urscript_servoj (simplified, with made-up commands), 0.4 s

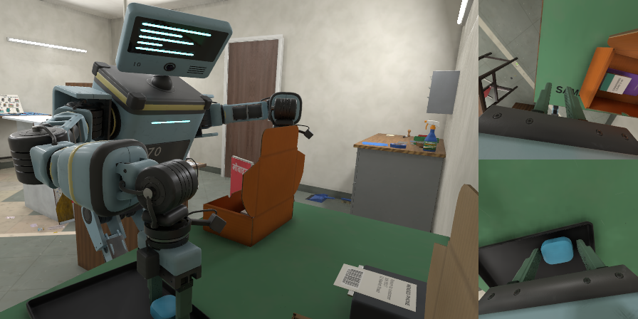R joints 107 44 -80 59 82 -89 -67, 624 -417 19, 0 0 -100, 99 -16 0, 70. L joints 128 43 -94 106 -82 91 -116, 490 198 122, 0 0 -100, 2 -100 0, 26. Torso joints 403. Base. Camera 962 -710 358, -57 80 -20, 81 59 4
right: servoj([1.8688, 0.7754, -1.3904, 1.0318, 1.4383, -1.5580, -1.1607])
right: rq_move(93)
left: servoj([2.2259, 0.7535, -1.6401, 1.8521, -1.4238, 1.5866, -2.0276])
left: rq_move(194)
set_torso([0.403])
set_base([0.000, 0.000, 0.0000])

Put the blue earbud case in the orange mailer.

right: servoj([1.8687, 0.7766, -1.3901, 1.0327, 1.4380, -1.5581, -1.1611])
right: rq_move(116)
set_base([0.000, 0.000, -0.0001])
